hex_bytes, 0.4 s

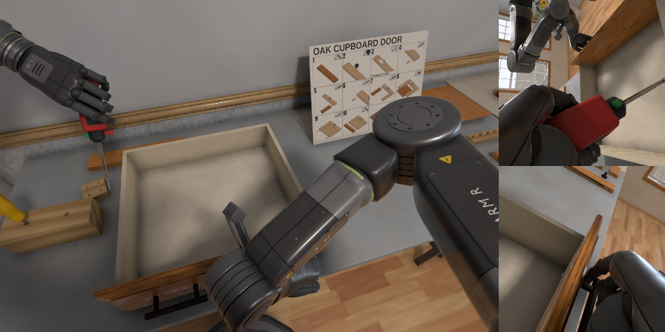R 75 508 162, -5 97 22, 96 -2 29, 57, tips 15 -5 124, 15 90 125, 7 45 63, -11 43 56, -22 42 51. L -298 309 407, 39 83 39, -75 4 66, 15, tips 21 -32 123, 24 -74 126, 5 -49 112, -10 -37 102, -21 -40 100. Base. Head 5 48. Camera 583, 0 77 64, 100 0 0

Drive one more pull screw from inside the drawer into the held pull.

8008008008008008008FB800800800800800800800800800800800800800800800782595B358B7AB95D4FE6800800800800800800800800800800800800800800800800800800800800
